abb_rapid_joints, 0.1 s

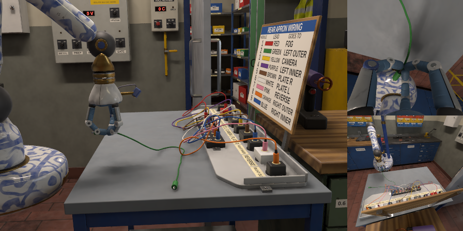R joints -12 1 -4 132 0 48 109, 360 41 946, 0 0 -100, -21 -98 0, 3, tips 0 -13 133, 5 3 133, -8 5 132. Torso joints 494. Base. Camera 519 -864 1203, 3 97 -22, 100 -4 -3
MoveAbsJ [-12.0,0.8,-4.3,131.9,0.1,47.6,109.5], vmax, fine, tool0;
g_MoveTo 2.6;
Set_thumb [0.0,-12.5,132.8];
Set_index [4.9,3.3,132.8];
Set_middle [-7.9,5.2,131.8];
Set_torso [493.6];
Set_base [0.0,0.0,0.0];

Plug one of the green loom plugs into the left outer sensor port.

MoveAbsJ [-12.1,0.8,-4.3,131.9,0.1,47.6,109.5], vmax, fine, tool0;
g_MoveTo 0.0;
Set_thumb [0.0,-10.5,131.2];
Set_index [1.9,0.5,130.5];
Set_middle [-6.2,4.1,130.7];
Set_base [0.0,4.9,0.0];
